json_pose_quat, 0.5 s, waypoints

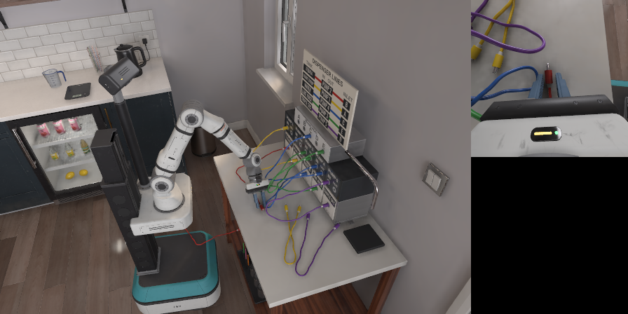R 518 -148 801, 9 -52 -85, -99 -17 0, 24. Base. Camera 334 -1244 1997, 6 78 -63, 99 -12 -6
{"arm": {"position": [0.518, -0.148, 0.801], "rotation": [0.178, 0.735, -0.619, 0.213], "gripper": 0.024}, "base": [0.000, 0.000, 0.000]}

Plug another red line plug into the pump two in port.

{"arm": {"position": [0.518, -0.150, 0.798], "rotation": [0.177, 0.736, -0.618, 0.214], "gripper": 0.000}}
